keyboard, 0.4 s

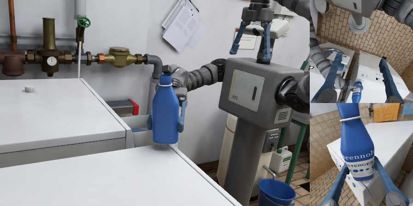R 59 304 728, -15 35 -92, -98 9 19, 72. L 355 114 997, 0 100 0, 61 0 -79, 124. Camera 376, 3 31 95, 100 -9 0

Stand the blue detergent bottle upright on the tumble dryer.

R> a16 f6 s69 k1 e2 j4 x17
